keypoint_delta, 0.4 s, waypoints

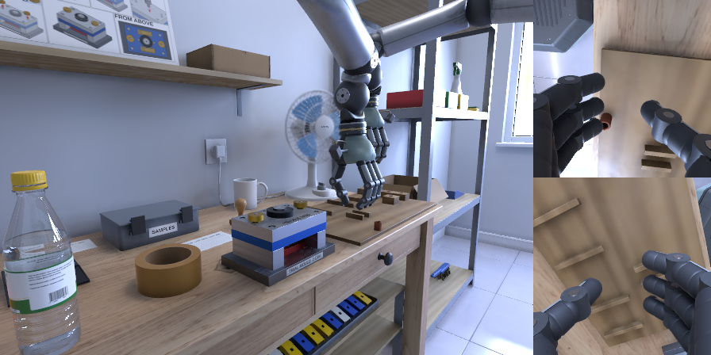R 297 87 913, 0 100 -1, 42 -1 -91, 36, tips 0 -27 145, 23 26 146, 0 26 147, -23 26 146. L 201 162 690, 5 100 -4, -70 6 71, 32, tips 0 26 145, 23 -24 147, 0 -24 147, -23 -24 147. Base. Camera 1017, 0 15 99, 100 2 0

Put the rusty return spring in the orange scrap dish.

R500500500498500504502500496t500500500i500500500m500500500r500500500 L543517516516499522522499516t500500500i500500500m500500500r500501500 B500500500
